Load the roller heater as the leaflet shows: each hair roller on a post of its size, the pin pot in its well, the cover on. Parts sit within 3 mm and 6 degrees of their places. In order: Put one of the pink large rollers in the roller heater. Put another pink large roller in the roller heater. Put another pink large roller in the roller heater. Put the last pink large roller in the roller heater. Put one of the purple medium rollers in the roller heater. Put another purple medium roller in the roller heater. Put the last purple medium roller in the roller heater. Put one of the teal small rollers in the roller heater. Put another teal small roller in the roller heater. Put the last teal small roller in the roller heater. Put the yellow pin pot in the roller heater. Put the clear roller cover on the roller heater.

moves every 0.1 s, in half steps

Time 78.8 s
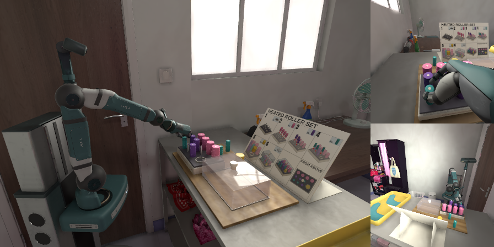C519 R497604509507577564599500489015t515526624i515568625m507543568e397534430

R528424505498502500500i500503500m500500502
R552422507498504500500m500500502
R581442512496506500500i500501500m500500502
R599470513496506500500m499501504
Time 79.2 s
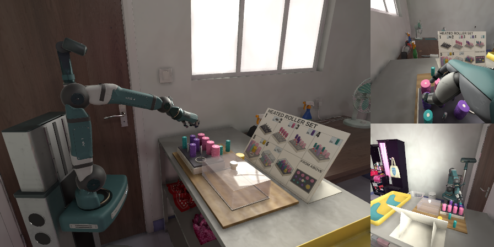C519 R509591510508578562599501486019t515523624i515571625m507542571e401534432

R609498514496506500500m500500502
R611518514496506498500m500501502
R609532512498506498500
R607540513498506498500
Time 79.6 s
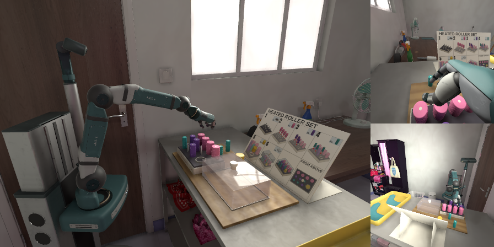C519 R531595513510580559598501482020t515523624i515571625m507543574e419536442

R603548511498504500500
R601554511496504500500
R595556509
R587556510498504498500
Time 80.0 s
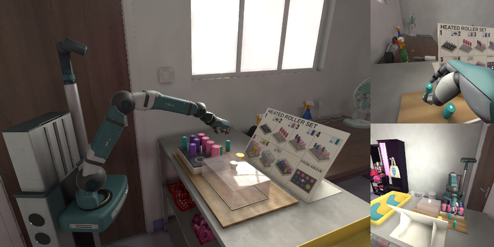C519 R551606516511582557598501480020t515523624i515571625m507543574e437544450

R566550505
R546540502
R522522499
hold
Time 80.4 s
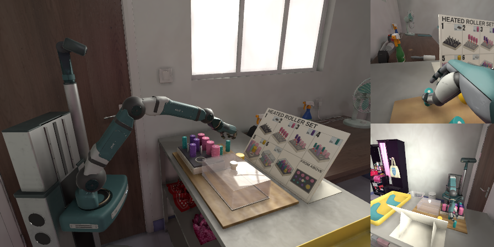C519 R559612517512582556598500479020t515523624i515571625m507543574e446551453

R500500498500500500500
hold
R500500500
R500502500
R500516500t501504500i501496500m500500499
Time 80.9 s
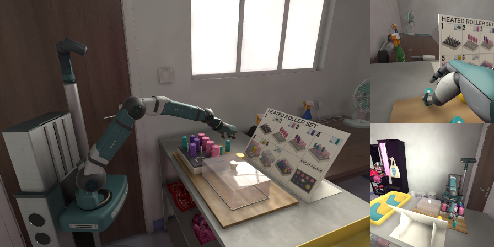C519 R559612517512582556598500479020t515523624i515571625m507543574e446551453

R500530500i500496500m499500500
R500532500t500502500i500496500
R500524500t500504499i500495499
R500512500t500502500i500496500m500500501
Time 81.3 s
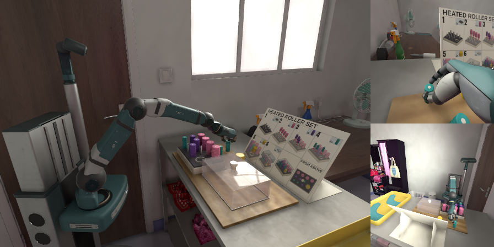C519 R559618517512582556598500479014t515526624i515567625m506543574e448552454

Ri500496500
Rt500497501i500502501
Rt500503500i500497499m500500499
R500496498t501508498i501492497m500500497
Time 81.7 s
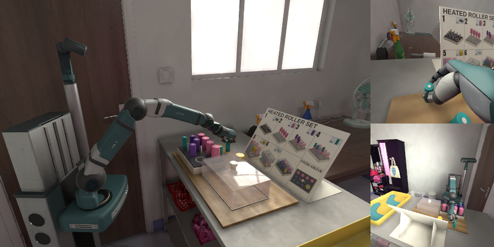C519 R559618517512582556598500479013t515526624i516566626m506543574e448552454

R494470496t501514497i501487496
R486438495m500500497
R469414490m500500497
R451406482m500500497
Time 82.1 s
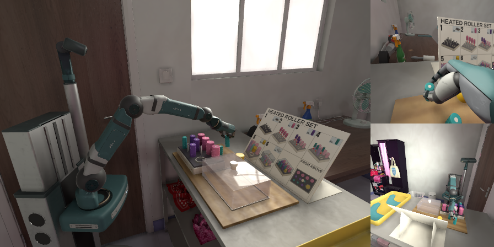C519 R556608515512582556598500479009t515529624i515563625m506543570e443548452

R433408475500498500500m500500497
R418418472m500500497
R410430469
R404440467498496500500m500500497
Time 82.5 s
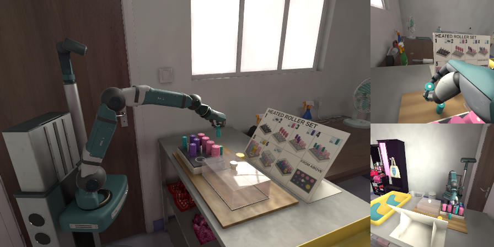C519 R541591510512582557598500480009t515529624i515563625m506544567e427539445

R398452463
R394464463m500500497
R390480462500496502500
R390496464
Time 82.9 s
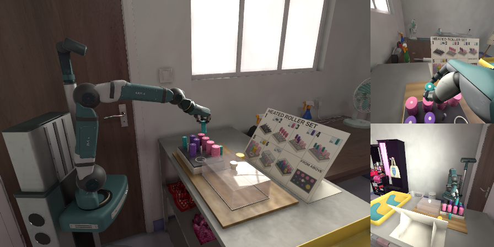C519 R519583502511582557598499482010t515529624i515563625m506544564e406534435

R400520467498496502500m500501499
R416542472498496502500
R445554483
R472550491
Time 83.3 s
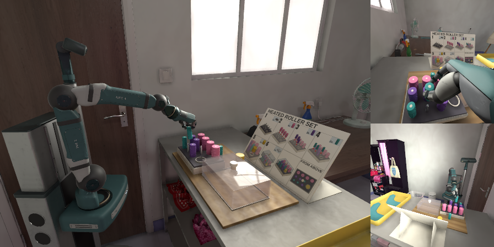C519 R503589497510582557599499484010t515529624i515563625m506544563e392534427

R492532498
hold
R500502500
R500500500
hold
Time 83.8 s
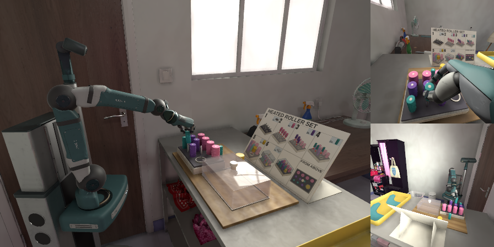C519 R501594496509582557599500484010t515529624i515563625m506545563e392534427

R496502502
R494506504500498500500
R494508504
R498510502
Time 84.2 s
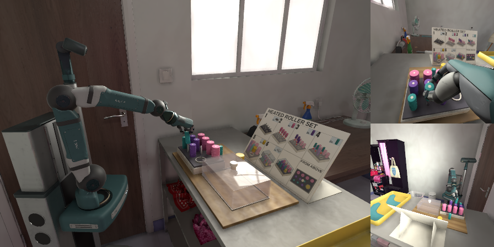C519 R500595497508582557599500485010t515529624i515563625m506545563e392534427

R500512500
R500510500
hold
hold
R500502500
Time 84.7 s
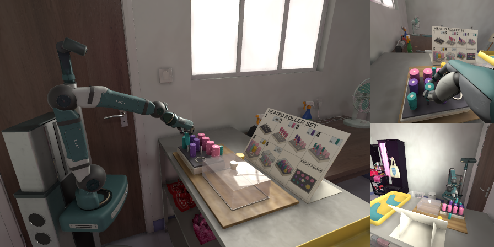C519 R500597497508582557599500485010t515529624i515563625m506545563e392534427

R502516500
R504532500
R506544500
R506546498500502500500t500509497i502492498
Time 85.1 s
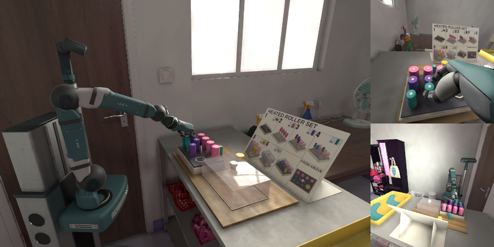C519 R501603497508582556599500485010t516529624i515563625m506545563e394534428

R506536498t500503499i501497499
R504522498t500499500i500501500
R502510500t500497500i500503500
hold
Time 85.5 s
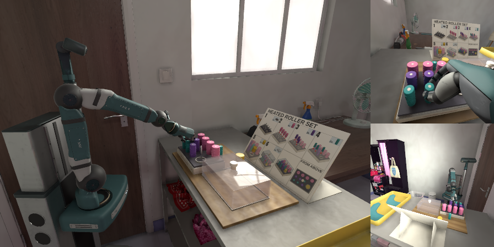C519 R502608497509582557599500485013t516527624i515565625m506545563e396534429

Ri500501500
hold
R500496498t500499500i500501500m500499505
R502474500i500502500m500499506
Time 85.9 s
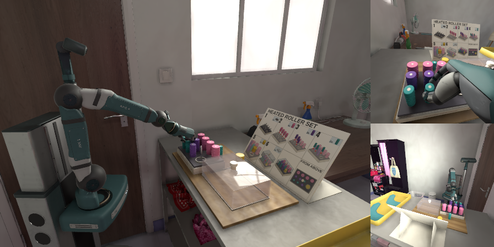C519 R502608497508582557599500485015t515525624i516567625m506544565e396534429

R508448500t500497500i500505500m500501507
R524430501498502504500m500500504
R544428502497506510500m500501504
R568448504495508514500m500500502
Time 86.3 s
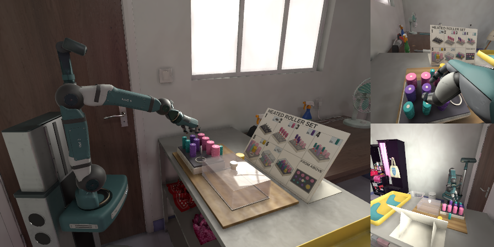C519 R506596497507583555598503483019t515523624i516571625m506544571e397534430

R586474506495510518500i500500501m500500502
R598504505493512518500m500500502
R600526505495512518500
R596542503495510518500m500500502
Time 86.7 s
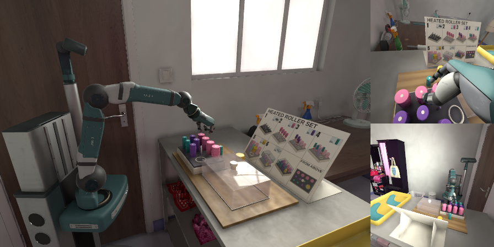C519 R527596498499586551595517474020t515523624i516571626m506544573e416536439

R592550503495510518500
R584558502495508516500
R572560500497508512500
R550552499498506508500
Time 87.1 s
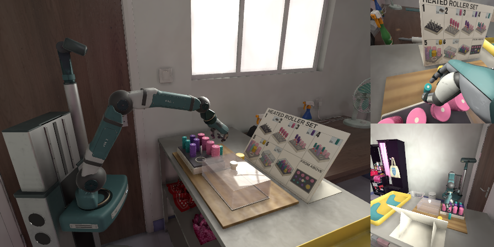C519 R543607499492587548591527468020t515523624i516571626m506544574e436543446

R530540498
R512522499500502502500
R504508498500500500500
hold
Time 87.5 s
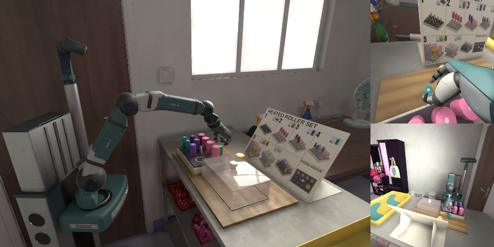C519 R545612499491587548590528467020t515523624i516571626m506544574e441546448

hold
hold
hold
R500522500t500502500i500496499
R500542500t500506499i500492498m500500498
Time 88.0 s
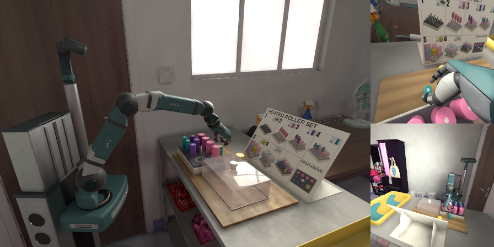C519 R545613498491587548590527467019t515523624i516571626m506544574e441546448

R500542500t500509501i500494500m500499500
R500526500t500509501
R498512500t500497501i500503501m500500501
Rt500500499i500496499
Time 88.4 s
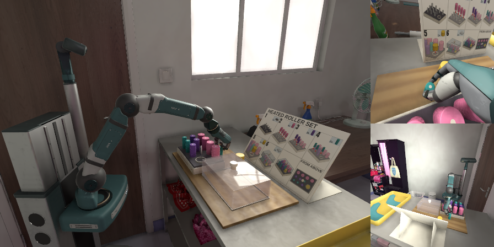C519 R545619499491587548590527467011t515529625i516566626m506543574e442547448

R500502500t500505497i501491497m500500497
Rt501515496i502484496
R500496500i502487497m500500497
R500472500i501488497m500500497
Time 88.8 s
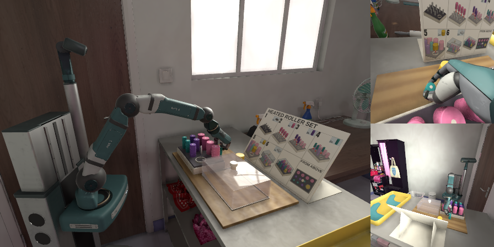C519 R545619499491587548590528467009t515529624i516563625m506543571e442547448

R498442498t501512497m500500497
R496414496i501487496m500500497
R492400496m500500497
R484396493
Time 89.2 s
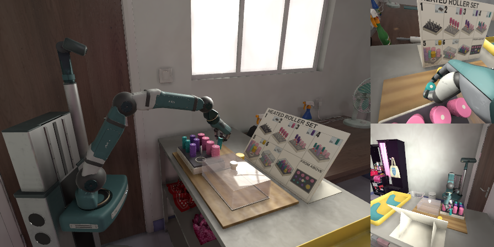C519 R545604498491587548590527467009t515530624i515564625m507543568e439545447

R473396489m500500497
R455406480
R437424473
R420458466m500501498
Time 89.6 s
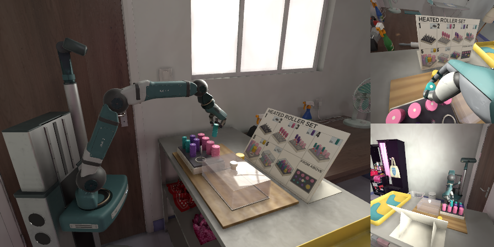C519 R538587495491587548590527467009t515530624i515564625m507543565e430540443

R412490462
R422528466500500502500
R443552475
R469558486
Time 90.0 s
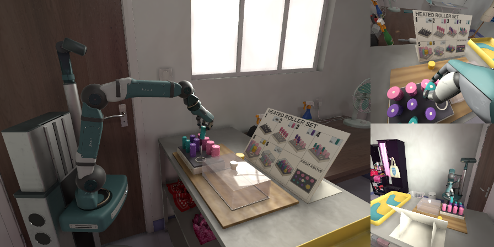C519 R521588488492587548590527467009t515530624i515564625m507544563e415535437

R486548495
R496528498
hold
hold
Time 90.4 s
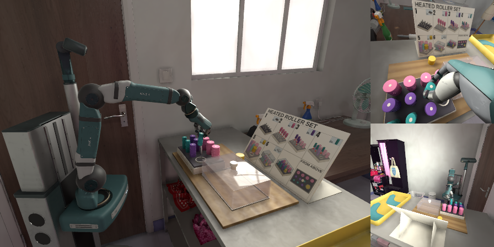C519 R519595487491587548590528467009t515530624i515564625m507544563e413535437

R500500498500500500500
hold
R502500500
R506500500
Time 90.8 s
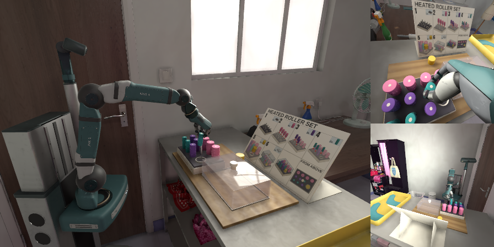C519 R519595487491587548590528467009t515530624i515564625m507544563e413535437

R508504500
R510506499500502500500
R506508500
R502510500
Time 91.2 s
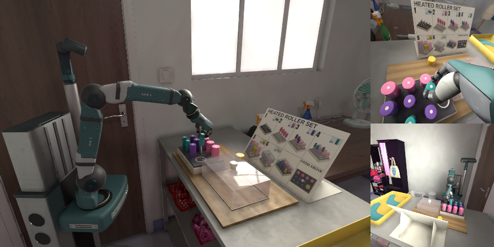C519 R520596487491587548590528466009t515530624i515564625m507544563e415535437

R500512500
R500508500t499511497m500501499
hold
hold
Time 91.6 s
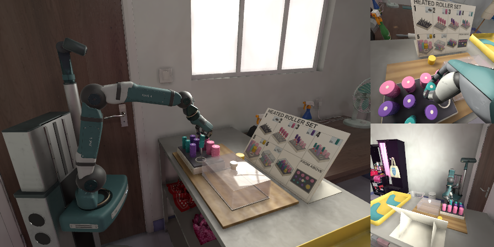C519 R520598487492587548590528466009t514530624i515564625m507545563e415535437

R498516502
R494534504500498500500
R492546504
R492544504t502508498i502490497
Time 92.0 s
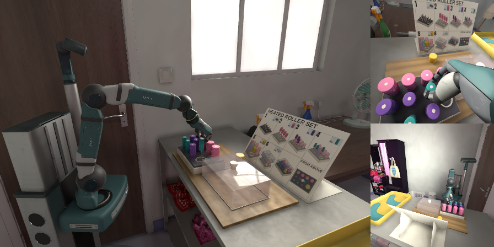C519 R519603488491587548590527467010t514530624i515564625m507545562e415535437

R494536502t501503499i501497499
R496522502t501499500i500501500
R498510502t500497500i499503500
Ri499503500
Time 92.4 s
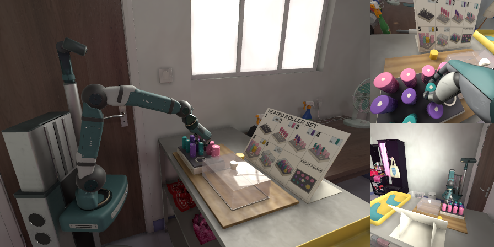C519 R519609488491587548590528467013t514527624i515565625m507545562e416535438

R500500500
Ri500502500m500500501
Rt501499500m500499505
Rm500499506
R500484500m500500506
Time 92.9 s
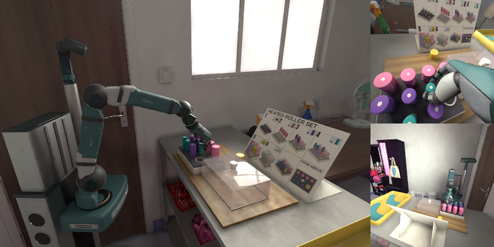C519 R519609488491587548590528467016t514526624i515568625m507544566e416535438

R500456500m499501504
R504424500t500487500i500512500m499499505
R508402500500500498500t500486500i500513500
R516400499t501488500m500499504
